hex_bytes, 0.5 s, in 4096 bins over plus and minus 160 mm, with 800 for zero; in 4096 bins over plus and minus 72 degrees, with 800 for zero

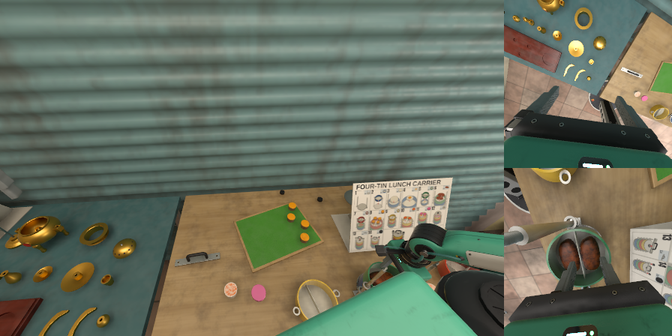R 453 662 246, 0 100 0, -9 0 100, 46. L -548 286 242, 0 100 0, 94 0 34, 110. Base. Head -20 40. Camera 788, 0 65 76, 100 0 0

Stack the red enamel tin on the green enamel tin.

5949A44E37FA7F8787B997F87F77FF800800800000800800800800800
